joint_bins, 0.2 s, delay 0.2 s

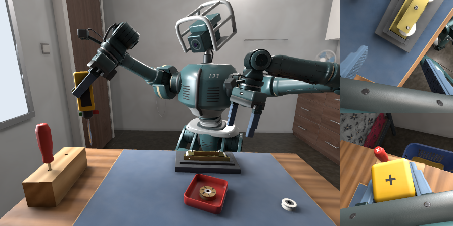R joints 120 23 -102 78 73 -94 86, 612 -186 1064, 56 -41 -72, -59 -81 0, 42. L joints 110 65 -87 130 -73 91 -162, 348 213 937, 12 -13 -98, -75 -67 0, 96. Torso joints 253. Base. Camera 966 289 1147, -85 -45 -27, -46 89 -1

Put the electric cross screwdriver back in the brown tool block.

123 118 124 97 124 121 132 66 128 128 128 128 128 128 128 222 128 128 128 128
